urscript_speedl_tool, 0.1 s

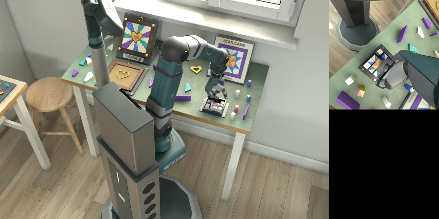R 261 1271 1188, 57 80 -19, -75 60 27, 12, tips 15 22 124, 18 59 109, 6 40 64. Base. Camera 2108, 0 75 66, 100 0 0

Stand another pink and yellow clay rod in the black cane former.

speedl(in_tool([-0.149, 0.063, -0.090, 0.05, -0.23, -0.01]), a=5)
rq_move(223)
set_thumb([0.000, 0.000, 0.000])
set_index([0.000, 0.000, 0.000])
set_middle([0.000, 0.000, 0.000])
set_base([0.000, 0.000, 0.00])
